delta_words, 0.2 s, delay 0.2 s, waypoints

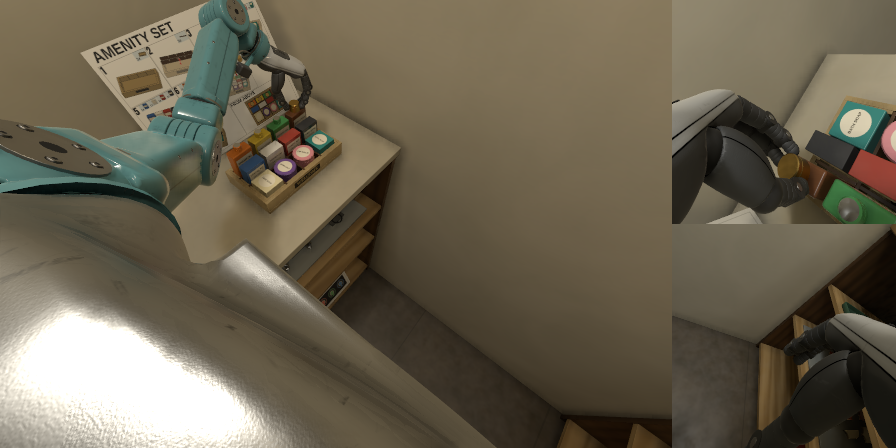R 305 736 -205, 0 100 0, 93 0 36, 96, tips 15 -12 123, 21 106 124, 4 106 125. L -104 451 628, -1 100 0, -91 -1 -41, 22, tips 14 -29 124, 23 -65 125, 6 -66 125. Base. Head 40 58. Camera 1421, 0 85 53, 100 0 0

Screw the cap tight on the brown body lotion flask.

R right 0 tipaway 0t500500500 L away 1 ccw 49 open 3t501500500i500498500m500500500 B500500500 E499500
